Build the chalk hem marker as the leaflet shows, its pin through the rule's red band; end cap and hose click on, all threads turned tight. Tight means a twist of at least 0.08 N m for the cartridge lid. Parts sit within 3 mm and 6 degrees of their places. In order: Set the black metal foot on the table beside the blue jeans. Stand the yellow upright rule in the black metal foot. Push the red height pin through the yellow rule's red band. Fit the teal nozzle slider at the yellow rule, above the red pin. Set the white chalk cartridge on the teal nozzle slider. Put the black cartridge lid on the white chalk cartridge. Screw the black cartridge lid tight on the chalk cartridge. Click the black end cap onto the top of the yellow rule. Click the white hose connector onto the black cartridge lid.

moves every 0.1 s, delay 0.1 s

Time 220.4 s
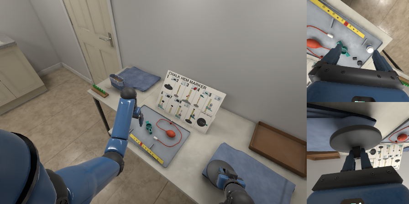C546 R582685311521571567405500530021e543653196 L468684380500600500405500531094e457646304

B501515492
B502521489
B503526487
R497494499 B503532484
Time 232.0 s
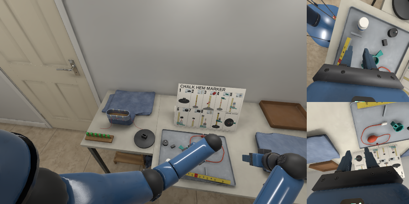C546 R615668316508589544402498521041e565657239 L545703324461592505507498600028e498641284

R537490484497511499500 L523506472498514504500
R521494491498506499500 L512503484499508502500
hold
hold
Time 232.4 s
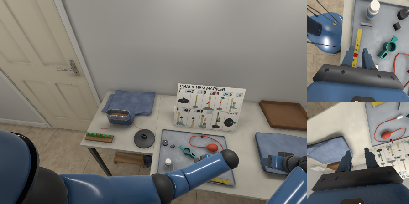C546 R625666312513591541405500530041e569656242 L551704316458590509521500598028e503639281

R499499500
hold
hold
L501500500
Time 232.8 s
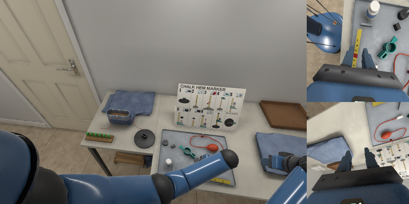C546 R626665312513591540405500530041e570656241 L551704316459591509521500598028e503639280

L501500500
hold
hold
L494512502
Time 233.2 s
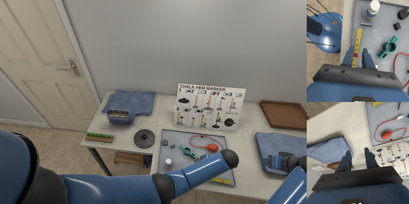C546 R626665312513591540405500530041e570656241 L552704317459591509520500598028e503639281

L490524504
L489524503
L492518502
L494514501500501499500
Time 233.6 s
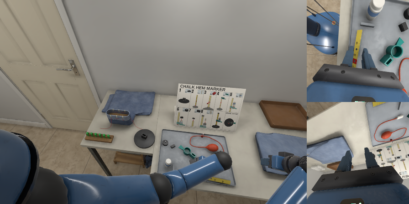C546 R626665312513591540405500530041e570656241 L547714318458591509520500598028e501640281

L495510501
L497505500
L499501499
hold
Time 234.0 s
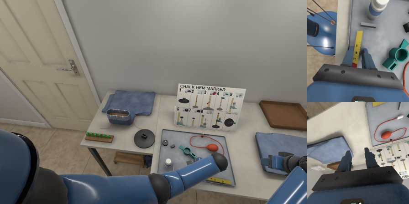C546 R626665312513591540405500530041e570656241 L546717318459591509521500598028e500641281

hold
L500500500500500500496
hold
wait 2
L499499499500500500496
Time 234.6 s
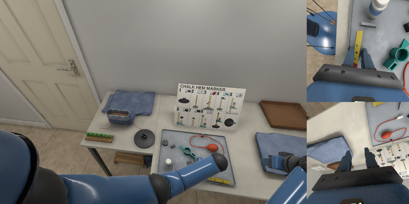C546 R626665312513591540405500530041e570656241 L546717318459591509521500598024e500641281

hold
L500500500500500500496
hold
L500500500500500500496
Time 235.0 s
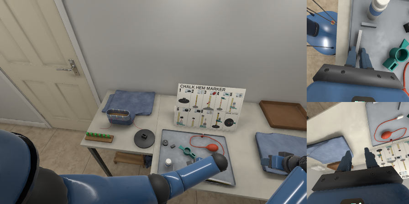C546 R626665312513591540405500530041e570656241 L546717318459591509521500598016e500641281

hold
L500500500500500500497
hold
L500499500500500500497
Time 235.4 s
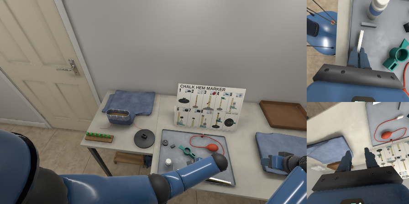C546 R626665312513591540405500530041e570656241 L546717318459591509521500598009e500641281

hold
hold
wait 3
L499486499500500499497
L498473499499500498500
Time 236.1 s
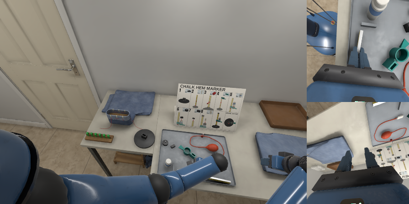C546 R626665312513591540405500530041e570656241 L546716318459591509521500598008e499642280

L495471497498500493500
R499499500 L491472495497500488500
R491502504501498500500 L485472494495501483500
R480505509502495500500 L482472494494502479500
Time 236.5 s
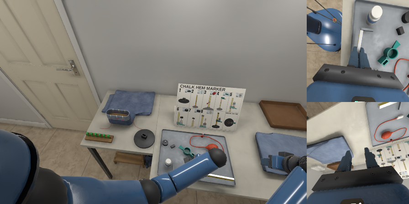C546 R625666312513590541405500530041e569656241 L543703316472596506522501598008e485650277

R472507512502492501500 L478472496494501477500
R461510517502489501500 L471473506493501475500
R451514522503486502500 L463475516492502473500
R446515524504484502500 L459480526493502474500
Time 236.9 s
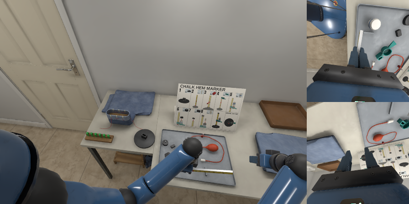C546 R610670319505589545401498516041e563657238 L532691317509599496525502597008e465657271

R445515525505484502500 L458485532494501477500
R446515524504484502500 L458489535495501479500
R446515523504484502500 L459493537495501481500
R447515523504484502500 L460496539496501484500
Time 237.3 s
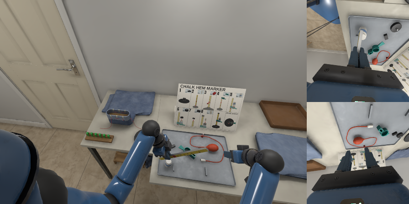C546 R586677330491586550401495491041e558658235 L513684332544589486528501596008e456657272

R446514524505484502503 L461498541496501486500
R446514524505484502500 L461500542496501487500
R446515523504484502500 L460501542497501487500
R446515523504484502500 L460501542497500487500
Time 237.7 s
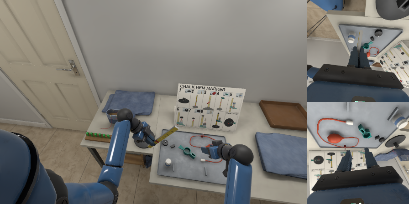C546 R562684340477583551406494467044e556658237 L495684350562575480530501595008e452654286

R446514523504484503500 L461500541496500488500
R446514523504484503500 L466499536497501490500
R446514523505484502500 L473499529498500492500
R447514523505484502500 L485500516499500495500
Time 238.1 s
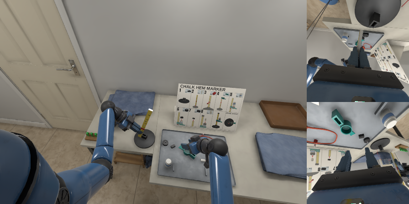C546 R538690350462579548417494445044e555657244 L479684367575562476531500595008e445646304

R447514522504485502500
R447513522504485502500 L500499500
R447513521505484502500
R447514522505484502500
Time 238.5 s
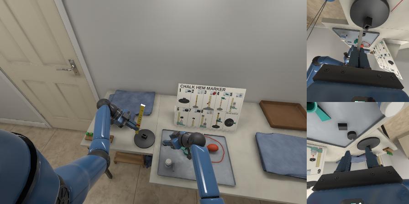C546 R514697361449575543433496426044e550653258 L477684370577559475531500595008e444645306

R448514522504485502500
R455511519503486501500
R464509515503489501500 L500500499
R480504509502494501500
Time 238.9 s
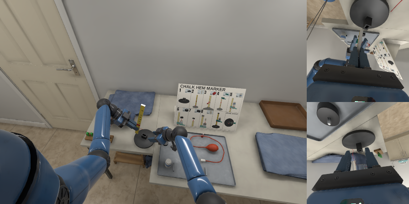C546 R493703369439571534451499413044e543644274 L477684370577559475531500595008e444645305

hold
hold
hold
hold
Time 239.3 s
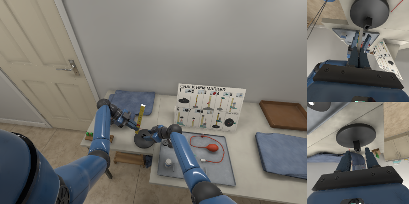C546 R489704371437571533454500411044e543643276 L477684370576560475531500595008e444645305

hold
R499500501
R500500501 L500499500
R500500500
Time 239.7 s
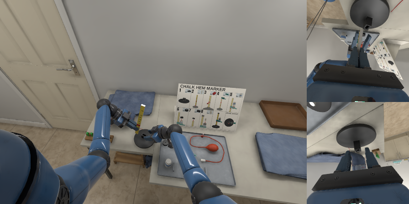C546 R489704371437571533454500411044e543642276 L477684370577559475531500595008e444645305

hold
hold
hold
R491509504500500500493
R483519509500500500486
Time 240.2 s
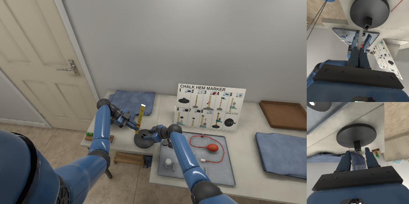C546 R489705371437571533454500411044e541641278 L477684370576560475531500595008e444645305

R483517509
R488512506500501500500
R494507503
hold
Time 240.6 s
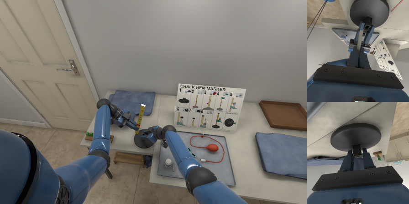C546 R482712374437571533453500412030e537633286 L477684370577559475531500595008e444645305

hold
R501499499500500500471
hold
hold
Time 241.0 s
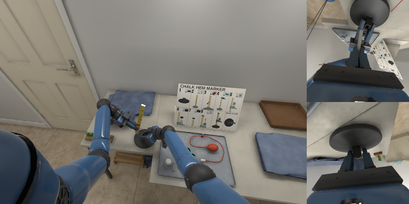C546 R482712374437570533453500412030e537633287 L477684370576560475531500595008e444645305

hold
hold
hold
hold
hold
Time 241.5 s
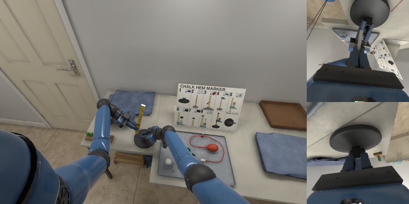C546 R482712374437571533453500411021e537633287 L477684370576560475531500595008e444645305

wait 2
R497496493500494500500
R494495487500488500500
R493497485500487500500
R495500487500490500520
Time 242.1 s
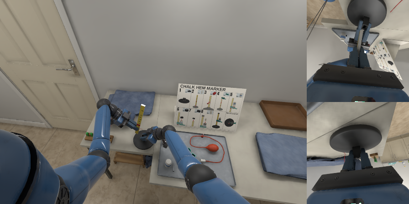C546 R481712370434571525464500407021e537632286 L477684369576559475531500595008e444645304

R497500489500493500500
hold
hold
hold
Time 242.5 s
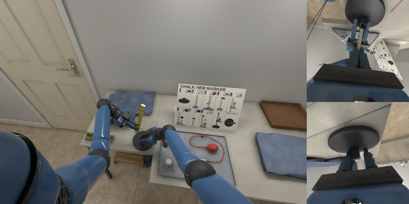C546 R480712369433571522469500405041e537631289 L477684370577559475531500595008e444645305

hold
hold
hold
hold
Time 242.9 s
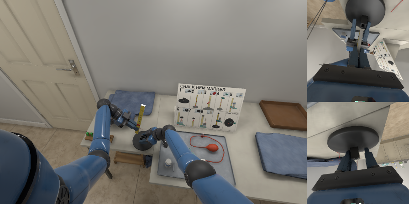C546 R480712369433571521470500405041e537630289 L477684370576559475531500595008e444645305

hold
hold
hold
R500500499
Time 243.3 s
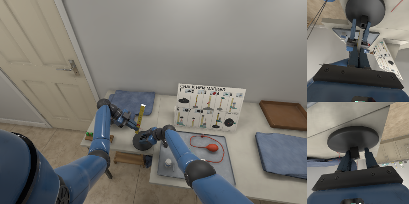C546 R480712369433571521470500405041e537630289 L477684370576559475531500595008e444645305

hold
hold
R500499499
hold
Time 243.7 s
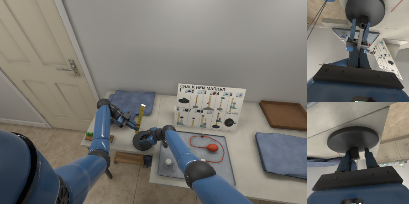C546 R480712368433571521470500405041e537631288 L477684370577559475531500595008e444645305

hold
R508492497
R516483495
R524481492
